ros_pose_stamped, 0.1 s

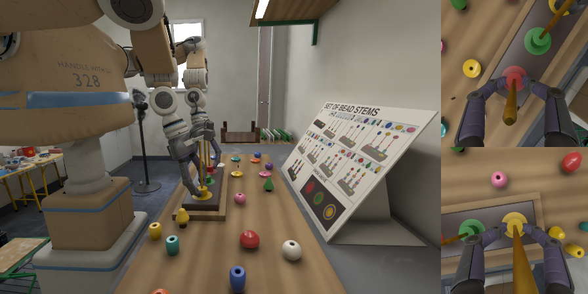R 379 -93 63, 35 -7 -93, -19 -98 0, 21, tips 0 -19 146, 0 19 146. L 381 78 63, 20 -29 -94, -83 -56 0, 21, tips 0 19 145, 0 -19 146. Base. Camera 465 -577 300, -6 97 -25, 100 6 -2
right_pose: {position: {x: 0.3791, y: -0.0929, z: 0.0634}, orientation: {x: 0.979, y: -0.096, z: 0.180, w: 0.019}}
right_gripper: {position: 0.0211}
right_thumb: {thumb_x: 0.0000, thumb_y: -0.0187, thumb_z: 0.1456}
right_index: {index_x: 0.0000, index_y: 0.0190, index_z: 0.1463}
left_pose: {position: {x: 0.3811, y: 0.0781, z: 0.0634}, orientation: {x: 0.868, y: -0.463, z: 0.157, w: 0.083}}
left_gripper: {position: 0.0211}
left_thumb: {thumb_x: 0.0000, thumb_y: 0.0189, thumb_z: 0.1454}
left_index: {index_x: 0.0000, index_y: -0.0188, index_z: 0.1457}
base: {forward: 0.0000, left: 0.0000, turn_left: 0.000}

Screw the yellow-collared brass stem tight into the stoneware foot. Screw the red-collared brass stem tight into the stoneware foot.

right_pose: {position: {x: 0.3797, y: -0.0913, z: 0.0640}, orientation: {x: 0.941, y: -0.285, z: 0.172, w: 0.054}}
right_gripper: {position: 0.0061}
right_thumb: {thumb_x: 0.0000, thumb_y: 0.0009, thumb_z: 0.1368}
right_index: {index_x: 0.0000, index_y: -0.0110, index_z: 0.1323}
left_pose: {position: {x: 0.3822, y: 0.0799, z: 0.0629}, orientation: {x: 0.760, y: -0.623, z: 0.142, w: 0.115}}
left_gripper: {position: 0.0065}
left_thumb: {thumb_x: 0.0000, thumb_y: -0.0017, thumb_z: 0.1366}
left_index: {index_x: 0.0000, index_y: 0.0092, index_z: 0.1327}
base: {forward: 0.0001, left: 0.0002, turn_left: 0.000}
